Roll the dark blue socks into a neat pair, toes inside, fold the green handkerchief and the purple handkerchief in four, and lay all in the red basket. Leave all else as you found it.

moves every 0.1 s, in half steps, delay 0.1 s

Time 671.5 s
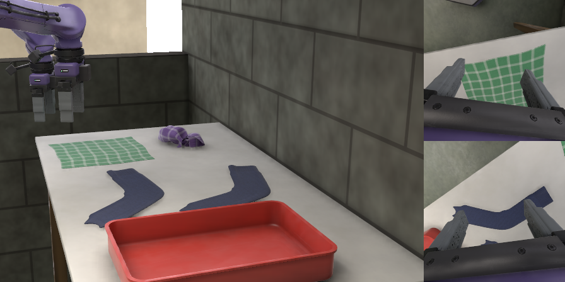C516 R416588611500600500503500600094e357520553 L377608692500600500503500600094e325495660

hold
R500494500 L500494500
R500480500e500482500 L500480500e500482500
R500460500e500462500 L500460500e498464499
R500442500e499446502 L500442500e496446499
R498434499e499440502 L500434500e494440498
R498436499e499440502 L500436500e496440499
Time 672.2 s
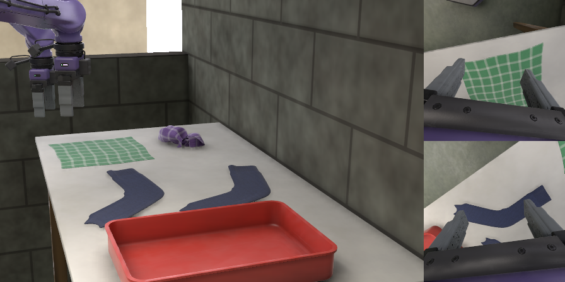C516 R416583611500600500503500600094e356515553 L377603692500600500503500600094e324491660

R500440500e500442500 L500440500e498442499
R500452500e503446500 L500452500e508444503
Re503462500 Le510460503
hold
hold
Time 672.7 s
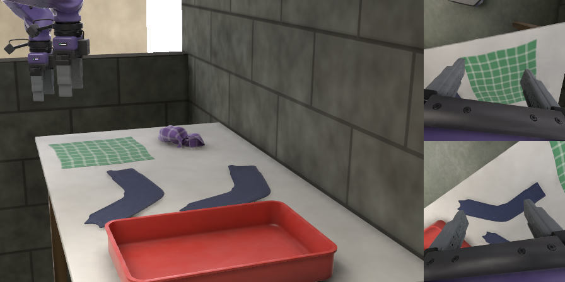C516 R416572611500600500503500600094e356505553 L377592692500600500503500600094e324480660

L500498500
hold
hold
Le497496508
Le495490524
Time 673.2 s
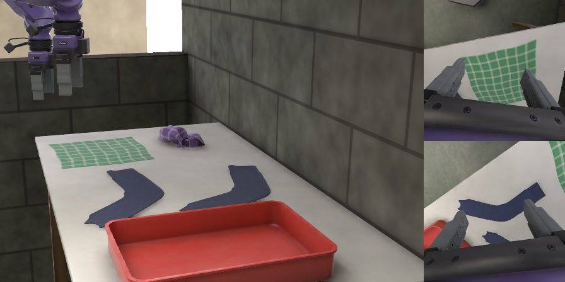C516 R416572611500600500503500600094e357504553 L377592692500600500503500600094e325479660

Le493486537
hold
hold
hold
hold
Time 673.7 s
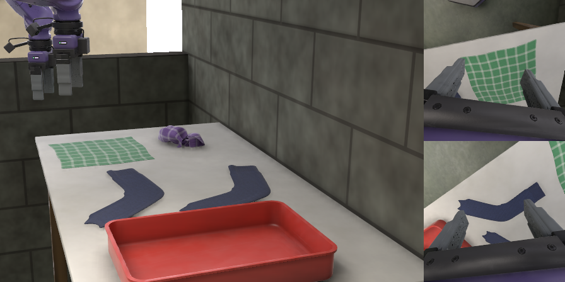C516 R416572611500600500503500600094e357504553 L377592692500600500504500600094e324477665

hold
B503500498
B511500492
B524500483
R506502499 B537499473
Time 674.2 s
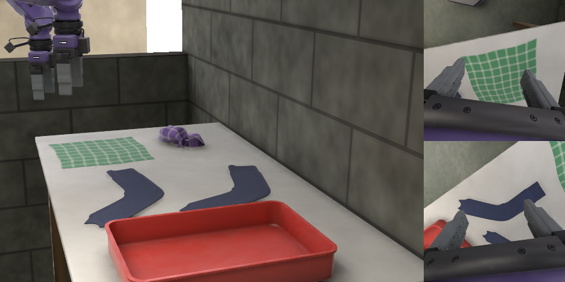C516 R416572610501600500504500600094e358504552 L378592691500600500504500600094e326477665

R511504495 B549498465
L511502495 B558498459
B565497456
B569497452
R498500499 B570497450
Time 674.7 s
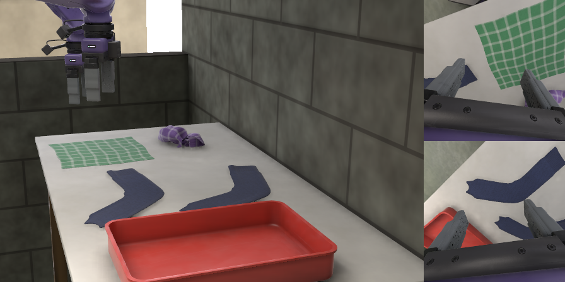C516 R439572592500600500516500599094e373503541 L411592677500600500516500599094e355477657

L500500497 B569497453
B565497454
B559498459
B550498466
B539499473
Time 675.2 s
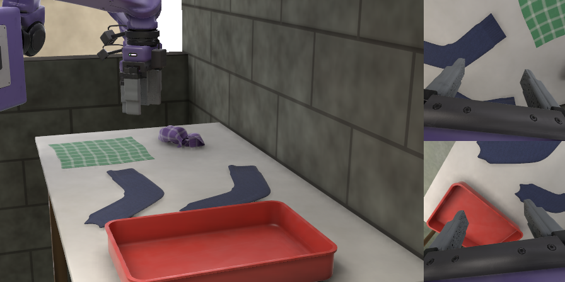C516 R466572562500600500532500595094e392503523 L452592650500600500532500595094e393477640

R495496504 B526499481
L494498505 B512499492
R495496507 B504500502
B502500515
R497496505 B504500529
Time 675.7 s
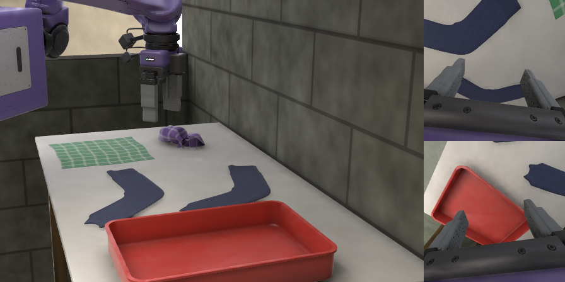C516 R474572551500600500537500593094e399504517 L465592640500600500537500593094e406477633

R503502502 L502500501 B506500542
L504502501 B509500553
B511500563
R499498504 L499500504 B512500572
R499498504 B512500579
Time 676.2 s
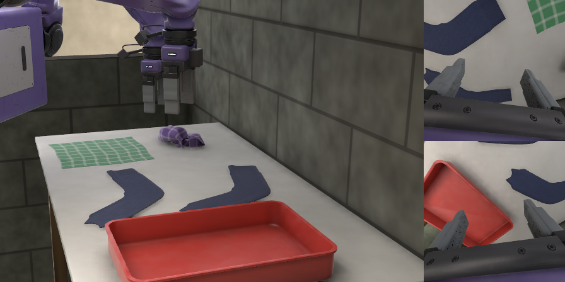C516 R484572569500600500523500597094e414504524 L462592656500600500523500597094e405477640

B513501583
L499500502 B514501586
B514501586
B513501583
B512501578
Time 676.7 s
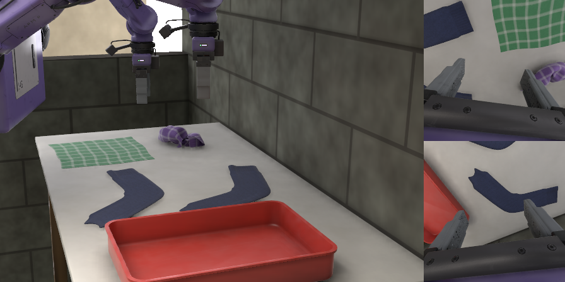C516 R495572607500600500495500600094e441504544 L449592684500600500495500600094e399477652

B511501571
B510500562
B509500551
B507500539
R501500496 L502498497 B505500527
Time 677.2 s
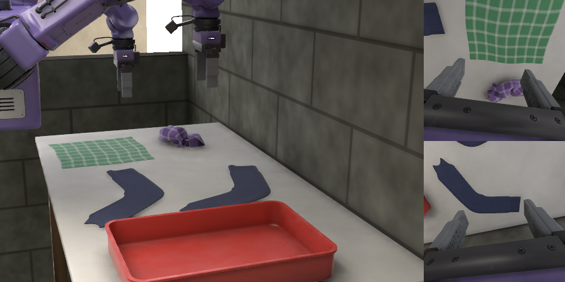C516 R496572637500600500473500596094e458504565 L434592702500600500474500596094e392477661

B502500513
R499498494 L502498497
hold
hold
hold
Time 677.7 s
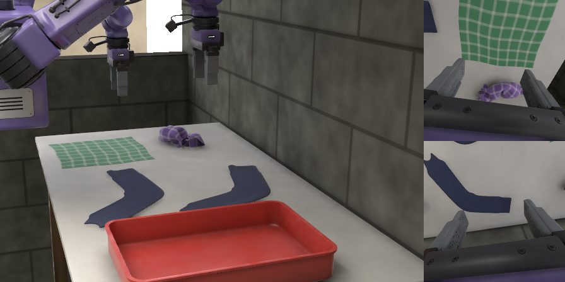C516 R495572645500600500467500594094e461504570 L430592706500600500467500594094e390477663

hold
hold
L498500499
hold
hold
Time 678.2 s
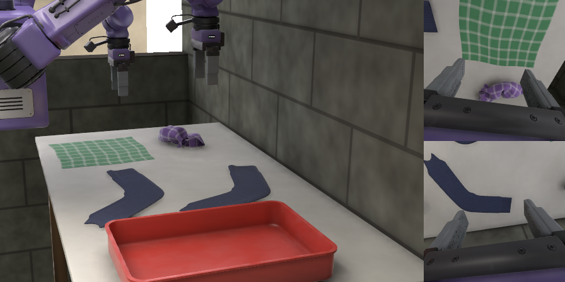C516 R495572645500600500467500594094e461504569 L430592706500600500467500595094e390477662

hold
hold
R500500500
R503502500500502497500
R508504499500504493500
R513508499501506488500
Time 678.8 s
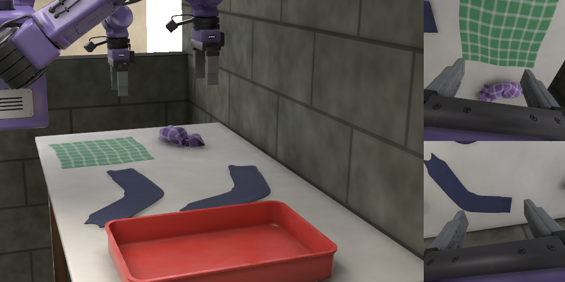C516 R495572645501600500468500595094e461504569 L430592706500600500467500595094e390477662

R520512500502510484500
R524514500502512480500
R530518502503514475500e501500496
R535518506505516469500e502502494
R537518510510518465500e503502492
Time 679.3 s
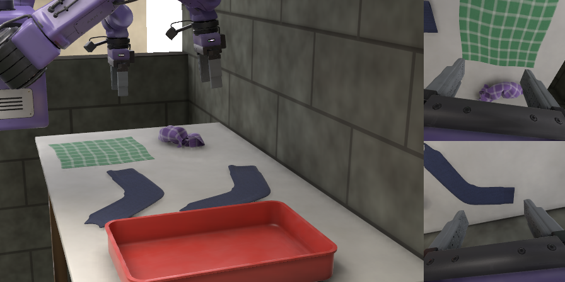C516 R500574645513599501474503597094e461503569 L430592706500600500467500595094e390477662

R537516514514518463500e501500491
R535514520520516462500e500496490
R532512528525514461500e500496490
R526510536531512461500e500496490
R517508544538508464500e501496488
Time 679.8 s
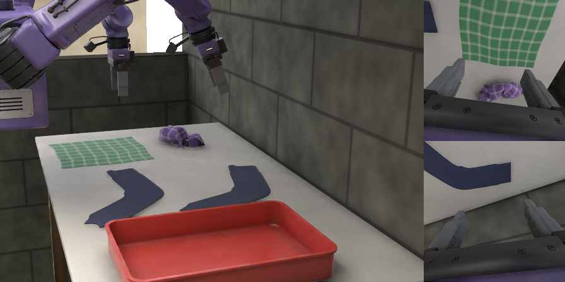C516 R506577649537593509486497599094e461503568 L430592706500600500467500595094e390477662

R503506554545506468500
R488502561552500476500
R475496566556496484500e500496483
R467486567563492491500e500494476
R463472565567490499500e499492470
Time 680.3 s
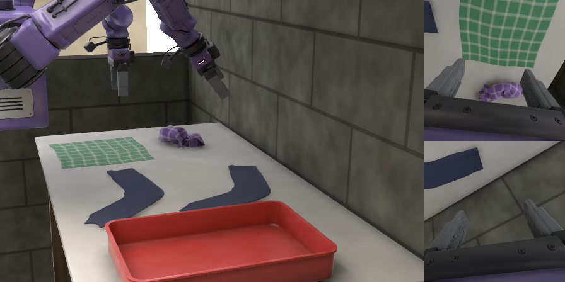C516 R506578659553578534485469594094e461503565 L430592706500600500467500595094e390477662

R464456558572488510500e503494458
R468442548573486518500e503496448
R473430535572484527500e504498439
R472424519567480533500e503500431
R465424504558476539500e501500427
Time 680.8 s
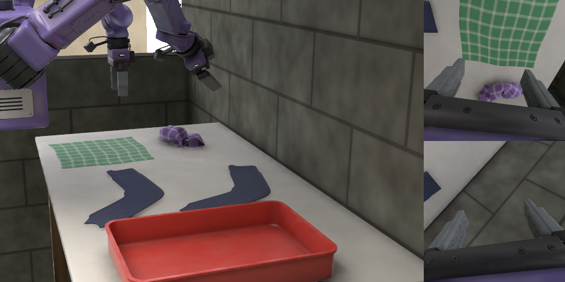C516 R500569670544557570482429568094e461501558 L430592706500600500467500595094e390477662

R453436486548474547500e500504424
R445452470534470552500e498506424
R437470455522470555500e496508423
R434488438506470556500e494510427
R431506421494472557500e491512427
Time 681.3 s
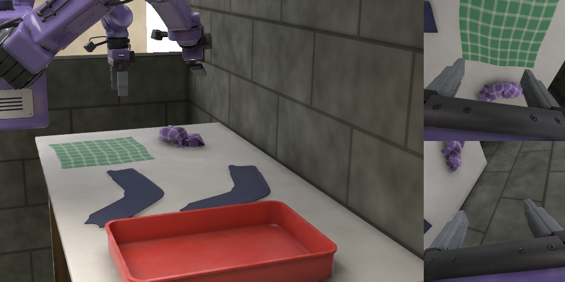C516 R490558666513544589498410544094e461502544 L430592706500600500467500595094e390477662

R436522407479476556500e490514429
R441538394467480553500e488516430
R451550383457486550500e488518435
R460560373449494544500e487518436
R474566365442502540500e484520440
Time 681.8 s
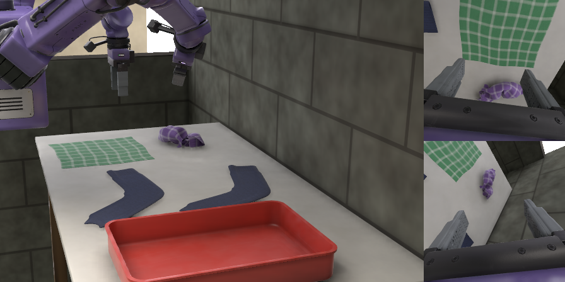C516 R479564647484557581521422559094e459504530 L430592706500600500467500595094e390477662

R484568361438510532500e485520442
R497570357434516527500e484522447
R507566357433522518500e483520451
R517560360433528511500e484520454
R523554364437532506500e483520458
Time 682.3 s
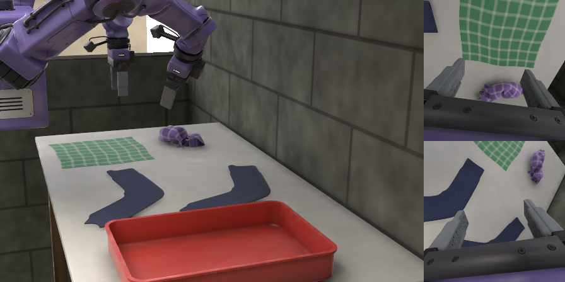C516 R477576620476581554539457582094e456508519 L430592706500600500467500595094e390477662

R530548369440534501500e485520462
R533542376444536496500e486520465
R537534384449536493500e486518468
R537528394454536489500e487518471
R536520405459534488500e487516476
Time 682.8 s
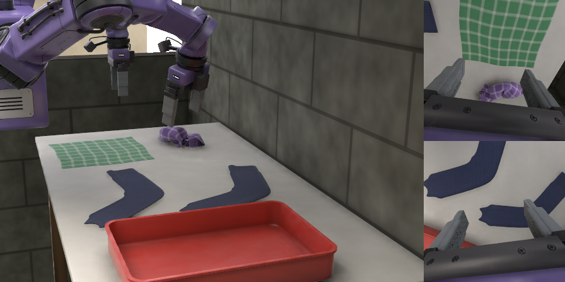C516 R482585596485596525557488581094e453513510 L430592706500600500467500595094e390477662

R533516416465530487500e490514480
R530510428469528488500e492512484
R526508440475524487500e493510485
R519504452480520490500e495508489
R516502464484514491500e496506492
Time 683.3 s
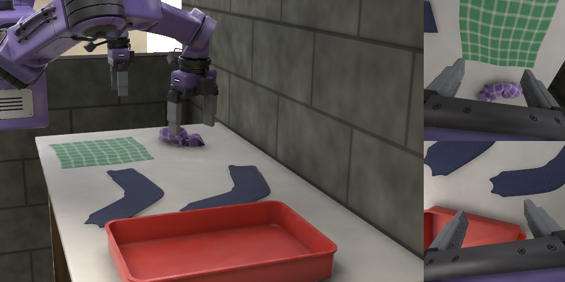C516 R489588581497600505572499570094e451516506 L430592706500600500467500595094e390477662

R509502477
hold
R502500494498502499500
hold
hold
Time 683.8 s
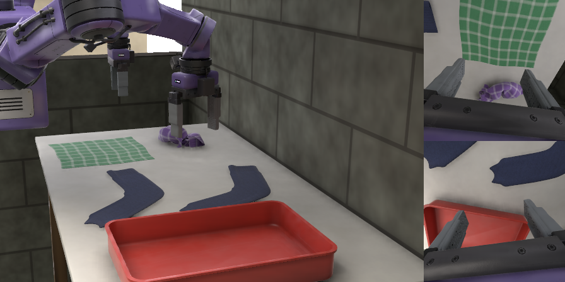C516 R490588577500600500575500566094e451517505 L430592706500600500467500595094e390477662

hold
R500504503500500500460 L517504493500502500460
R498508506500500500460 L538508481501502498460
R497516508500500500460 L574514465501506498460e530512509
R497524510500500500472 L605520450501508496500e540516519
R496530512 L634524436501510496500e552524530
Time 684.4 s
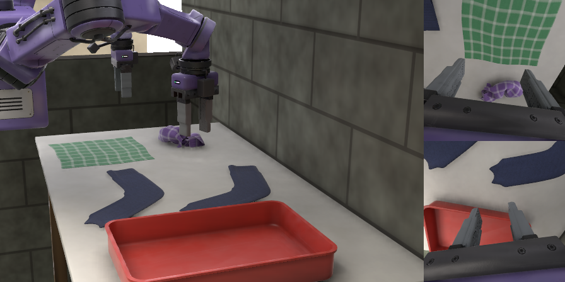C516 R490589578500600500575500566045e451517505 L434593704500600500468500595094e392478662

R496536516 L650528428499512494461e563532533
R494536518 L662528422500512493500e574544531
R494538518 L666530420500512493500e580552525
R493536517 L667530418500512493500e584562523
R494538515 L669530419500514493500e586574520
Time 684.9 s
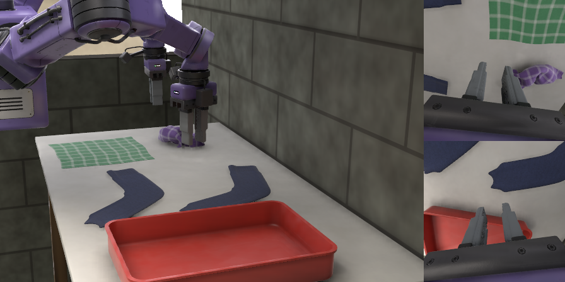C516 R489595580500600500575500566027e454517508 L462598691503600501475500597028e405485667

R494536515 L670530418500514493500e588586519
R494538515 L669530419500514493500e588598519
R493536517 L667530418500512493500e587612513
R493536517 L662530422501512491500e582626509
R494532515 L645526432500510493500e570632501
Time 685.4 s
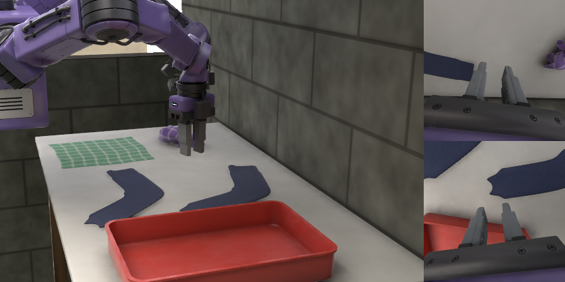C516 R488603583500600500575500566027e457518511 L494604676506600501484500599028e422501671

R496528512 L621522444500508493500
R497518508 L587516461
R498512506 L559510473501504496500
hold
L515502493
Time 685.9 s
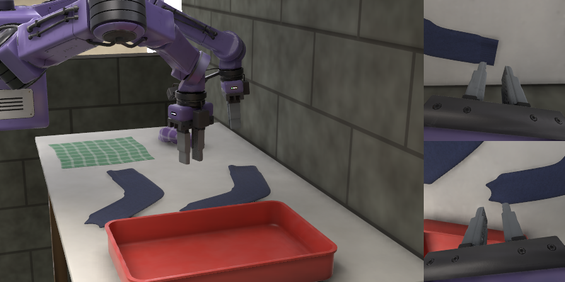C516 R487608586500600500575500566027e459519514 L516608666509600501489500599028e433524670

hold
hold
hold
hold
Le500500510
Le499502522
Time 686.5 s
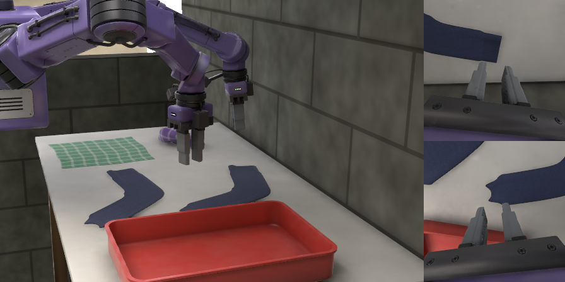C516 R487608586500600500575500566027e460519514 L518608665510600501490500599028e433527669

Le500508537
Le500514544
L500500500e501518547
Le501522547
Le500526544
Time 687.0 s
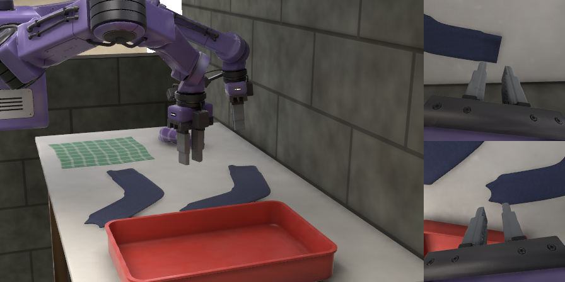C516 R487608586500600500575500566027e460519514 L518608665510600501490500599028e433528675

Le499530543
Le500538542
Le499542539
Le498542533
Le499546529
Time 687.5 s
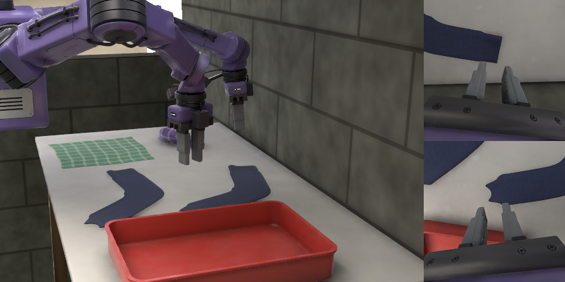C516 R487608586500600500575500566027e460519514 L518608665510600501490500599028e433534684

Le496548526
Le499552522
Re500498503 Le498552516
R502514501498500499503 L503512502e497552505
R506536502498502499500e513514512 L507534500500502500500e501548488
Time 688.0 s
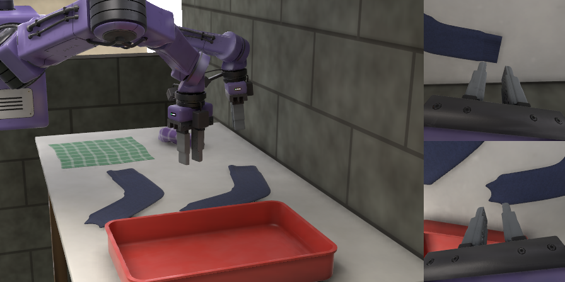C516 R487608586500600500575500566027e460519514 L518608665510600501490500600028e433543688

R509564504e523524519 L513564499e505548469
R512590504e530538527 L515588496500504500500e505550452
R512602504500502500500e534540532 L515600496e506552443
R509602501e531542532 L511600495501502498500e503552441
R503594502e528540530 L506594499
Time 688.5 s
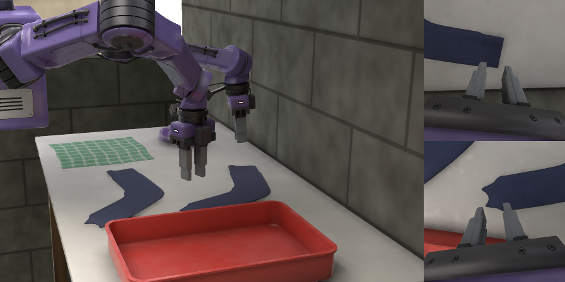C516 R489620586500600499576500565030e464523518 L520619665509600500491500600028e434553683

R502582501e523538524 L503582500
R499568502 L500568500e497536419
R500552500 L497552500e495526435
R500534500 L496534499
hold
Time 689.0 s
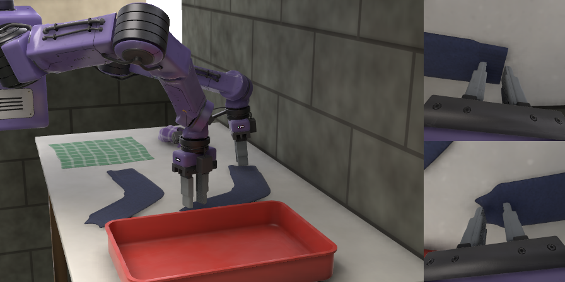C516 R490634587500600499576500565030e468530524 L521634664510599501492500600028e434561669

hold
hold
R498500499500500500497
hold
hold
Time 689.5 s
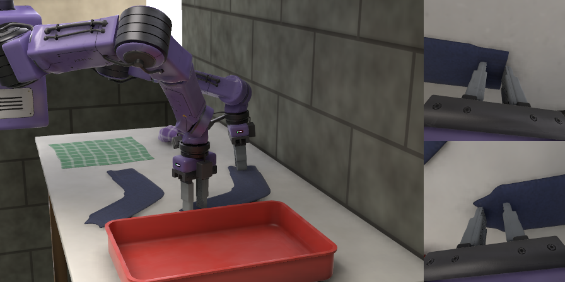C516 R490638587500600500576500565027e469531524 L520637664510599501492500600028e433562667

R500500500
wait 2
R500500500500500500503
L502500501
R500502500500500500497 L507500500500500493500e502502548
R500504500 L507502500501500488500e496498588
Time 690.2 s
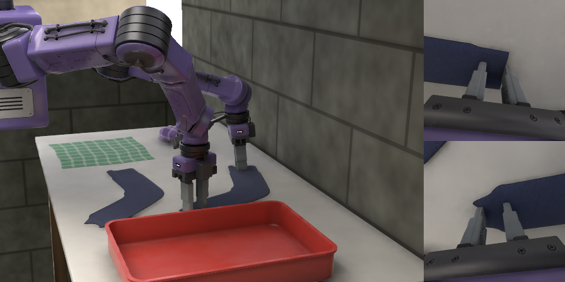C516 R490638587500600500576500565030e469531524 L520637664510599501492500600028e433562667

R500506500 L504502501502500484500
L497504500499500484500
R500504500 L494504501498500489500
hold
R500504500500500500503
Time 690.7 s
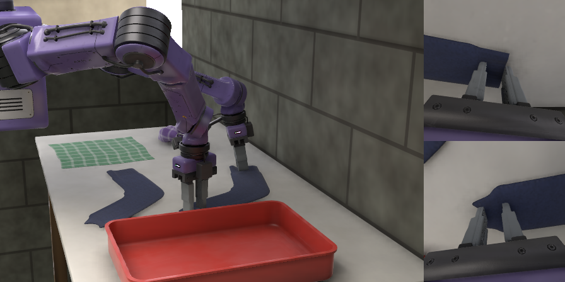C516 R490638587500600500576500565027e469531524 L521637664519598502492500600028e432561683

hold
hold
hold
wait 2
R500504500500500500490 L500504500500500500490
R500504500500500500490 L500504500500500500490
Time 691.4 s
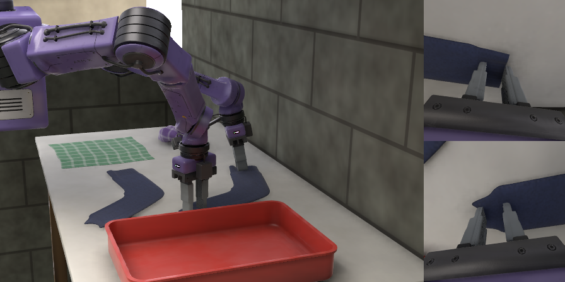C516 R490638587501600500576500565030e469531524 L521637664520598501492501600028e432561685

R500504500500500500490 L500504500500500500490
R500504500499500502490 L500504500502500501491
R498504499499500502491 L501504498502500501495
R498504499499500502495 L501504498502500501495
R498504499500500500495
